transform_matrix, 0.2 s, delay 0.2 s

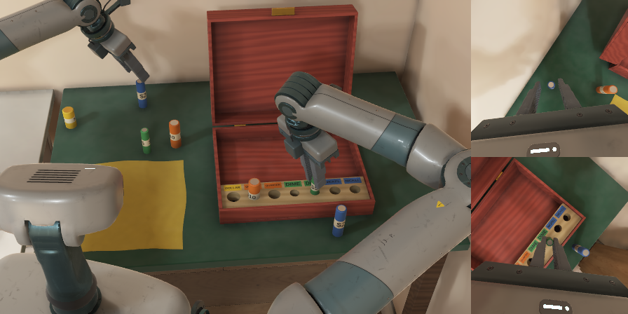R 585 -264 79, 19 -17 -97, -66 -75 0, 17. L 808 218 112, 39 -24 -89, -52 -85 0, 46. Base. Camera -362 -330 1044, 70 18 -70, 24 -97 0
right matrix: 0.729 -0.656 0.195 0.585 -0.634 -0.755 -0.168 -0.264 0.257 -0.001 -0.966 0.079; gripper: 0.017
left matrix: 0.761 -0.520 0.388 0.808 -0.464 -0.854 -0.235 0.218 0.454 -0.001 -0.891 0.112; gripper: 0.046
base: 0.000 0.000 0.000

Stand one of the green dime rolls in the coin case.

right matrix: 0.729 -0.656 0.195 0.585 -0.634 -0.755 -0.167 -0.264 0.256 -0.001 -0.967 0.067; gripper: 0.000
left matrix: 0.761 -0.520 0.388 0.808 -0.464 -0.854 -0.236 0.218 0.454 -0.001 -0.891 0.112
